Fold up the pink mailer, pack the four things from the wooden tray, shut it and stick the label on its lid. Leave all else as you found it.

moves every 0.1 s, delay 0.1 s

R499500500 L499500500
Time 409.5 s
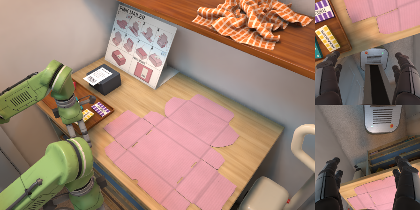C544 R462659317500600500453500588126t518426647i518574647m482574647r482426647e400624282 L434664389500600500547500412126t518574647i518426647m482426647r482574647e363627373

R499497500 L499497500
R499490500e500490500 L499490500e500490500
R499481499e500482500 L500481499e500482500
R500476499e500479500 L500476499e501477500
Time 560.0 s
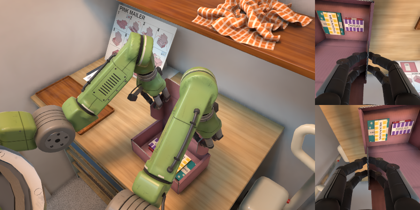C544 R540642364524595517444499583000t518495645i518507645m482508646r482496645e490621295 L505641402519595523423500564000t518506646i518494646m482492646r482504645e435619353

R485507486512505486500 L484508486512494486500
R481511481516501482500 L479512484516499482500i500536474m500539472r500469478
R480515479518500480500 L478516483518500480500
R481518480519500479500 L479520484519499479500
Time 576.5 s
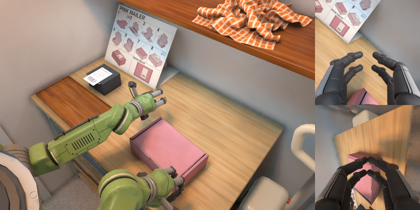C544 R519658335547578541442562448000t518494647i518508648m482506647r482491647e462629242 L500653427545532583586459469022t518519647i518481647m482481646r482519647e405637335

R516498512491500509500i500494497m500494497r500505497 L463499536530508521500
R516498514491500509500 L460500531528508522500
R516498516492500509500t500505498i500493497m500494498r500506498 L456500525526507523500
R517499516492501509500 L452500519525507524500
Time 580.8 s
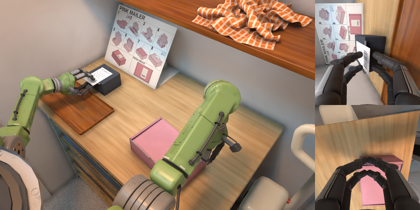C544 R544658360500600499426499433000t518494646i518506646m482505646r482492646e498611300 L427670465561543567471590468019t518518647i518482647m482482646r482518647e397636347

Lt500495500i500506500m500504500r500495500
Lt500495500i500506500m500504500r500495500
Lt500495500i500506500m500504500r500495500
Lt500495500i500506500m500504500r500495500
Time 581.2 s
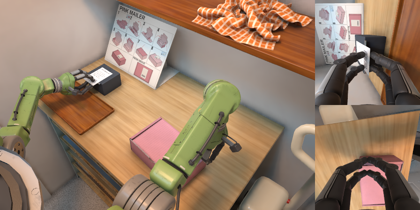C544 R544658360500600499426499433000t518494646i518506646m482505646r482492646e498611300 L427670465561543567471590468006t518511647i518489647m482486646r482512647e397636346

Lt500495500i500506500m500504500r500495500
Lt500495500m500505500r500495500
Li500501499m500505500r500496500
Lt500499499m500502500
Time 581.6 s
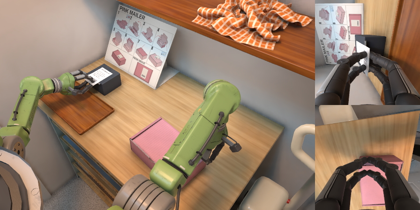C544 R544658359500600499426499433000t518494646i518506646m482505646r482492646e498611300 L427669465561543567472590468000t518507647i518492648m482491647r482507647e397636346

Lt500496498i500510496m500504498r500494497
Lt500492496i500515494m500509495r500490495
R500497498 L499498498t500489495i500518492m500513494r500486493
R502488496 L494491492m500512494r500487493
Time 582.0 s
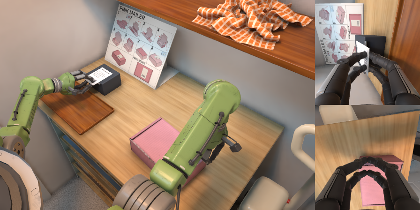C544 R544658360500600499426499433000t518494646i518506646m482505646r482492646e498611300 L427669465561542567472591468000t518506647i518493647m482492646r482505647e397636346

R504482494 L488483486i500516493
R506495490 L485468481t500491496
R507513487 L490455481501501500500r500490495
R506514491 L509460478500503501500
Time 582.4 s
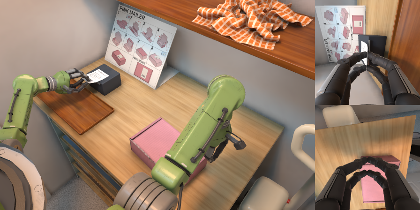C544 R546655357500600499426499433000t518494646i518506646m482505646r482492646e499611298 L423659460561542567472591468000t518505646i518494647m482492646r482504646e397635340

R503505497 L529471476499504501500
L542482474498505502500
Ri500497499 L547489473498506502500
L548492472499506501500
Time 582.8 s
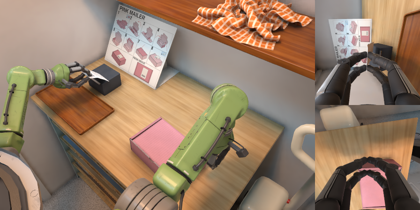C544 R547658356500600499426499433000t518494646i518506646m482505646r482492646e499611298 L436649449563546563467589468000t518505646i518494647m482493646r482504646e398634333

L548492471499506501500
L548492471499506501500
L548492472499506501500
L548493472498506502500
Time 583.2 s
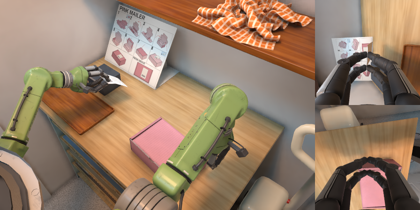C544 R547658356500600499426499433000t518494646i518507646m482505646r482492646e499611298 L457646437567548557463588470000t518505646i518494647m482493646r482504646e398634328

L548492472498506502500
L548493471498507501500
L547493471499507501500
L545494468499505501500
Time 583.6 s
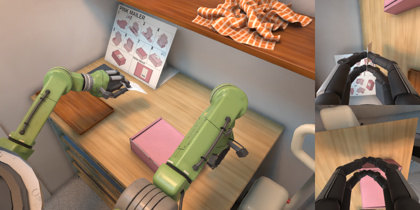C544 R547658356500600499426499433000t518494646i518507646m482505646r482492646e499611298 L478643425570552549458586471000t518505646i518494647m482493646r482504646e398633330

L542496462499504500500
L536498457500501499500
L530500453501499497500
L527501450502498496500
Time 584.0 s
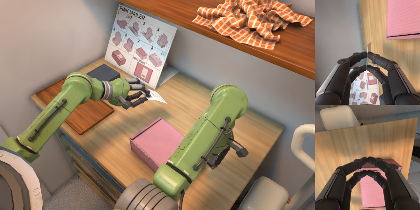C544 R547658356500600499426499433000t518494646i518507646m482505646r482492646e499611298 L496642409571552547457586472000t518505646i518494647m482493646r482504646e396632328

L526502448502498497500
L525503449502498497500
L523505448502497497500
L519508447502494497500
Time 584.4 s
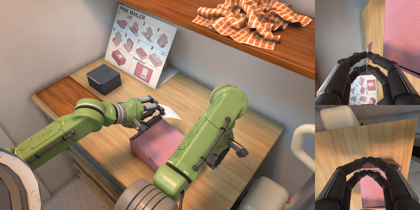C544 R547658355500600499426499433000t518494646i518507646m482505646r482492646e499611298 L507643387571547552462588473000t518505646i518494647m482493646r482504646e393633329

R498500501 L514512448502492497500
R491500509 L506522460502493497500
R482500519 L499532474501496498500
R474500528 L494532485
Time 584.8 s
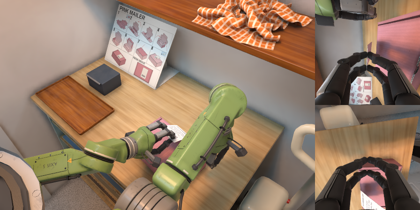C544 R545658358500600499426499433000t518494646i518507646m482505646r482492646e498611300 L512651368567543561468591472000t518505646i518494647m482493646r482504646e393635331

R470500534 L492524492
R468501536 L494513497
R469503534
R478509524 L499500499
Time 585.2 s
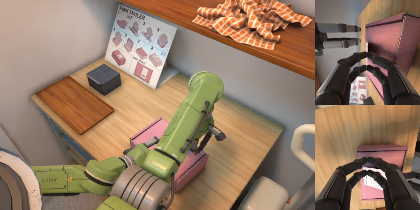C544 R532659373500600499426499433000t518494646i518507646m482505646r482492646e495610308 L510660365567542561468591472000t518505646i518494647m482493646r482504646e391635331

R488516512
R495516504
R498513500
R500511499
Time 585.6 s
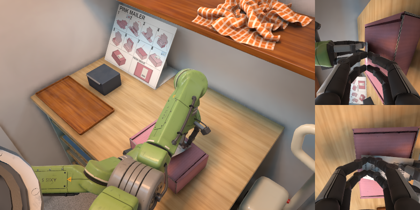C544 R528665378500600499426499433000t518494646i518507646m482505646r482492646e494612310 L510660365567542561468591472000t518505646i518494647m482493646r482504646e391635331

R500511499
R500509498i500497499
hold
Rt500513494i500483491m500482491r500517492
